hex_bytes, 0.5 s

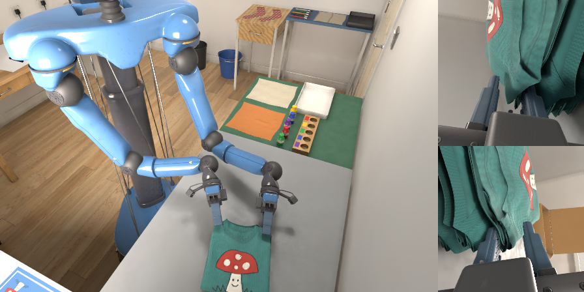R 3 870 541, 17 33 -93, -6 -94 -35, 32. L 164 872 509, -17 35 -92, 6 94 35, 31. Base. Camera 958, 0 68 73, 100 -1 0

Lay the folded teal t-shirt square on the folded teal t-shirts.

80F7DF76A834809812A8B7EC82876B7CE7ED805AA3800800800
